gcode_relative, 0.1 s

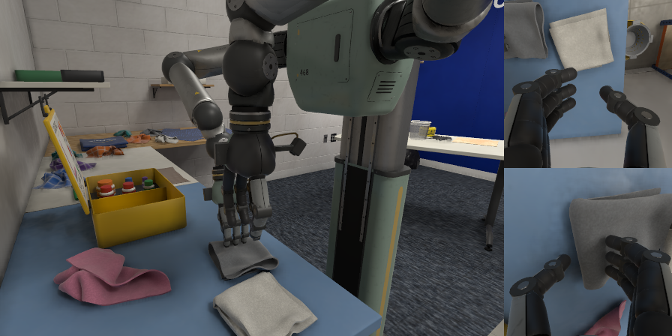R 388 -14 39, 3 27 -96, 9 96 27, 45, tips 0 -32 145, 23 30 147, 0 31 147, -23 31 147. L 467 222 203, 0 0 -100, 17 98 0, 30, tips 0 25 145, 23 -23 146, 0 -23 147, -23 -23 147. Base. Camera 676 580 412, -49 -83 -28, -86 51 1

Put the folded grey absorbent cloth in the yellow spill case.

T1 G91 G1 X-0.4 Y1.2 Z-3.0
T2 G91 G1 X0.0 Y0.0 Z0.0 A0.0 B0.0 C0.0 S30.8
